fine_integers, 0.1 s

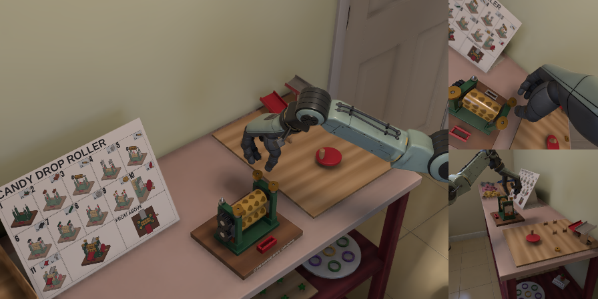R 595 304 202, 1 1 -100, 100 -5 1, 28, tips 19 33 149, 31 79 150, 8 80 150, -13 49 79. Base. Camera -197 1321 1358, 51 -56 -66, -74 -67 0
59549,30380,20188,22712,21688,145,2779,1937,3256,14871,3065,7910,14998,778,7980,14998,-1346,4859,7916,0,0,0

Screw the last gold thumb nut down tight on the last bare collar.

60051,26031,19675,22728,21679,76,2738,1906,3221,14869,3058,7920,14996,780,7973,15001,-1344,4859,7889,-1,0,2
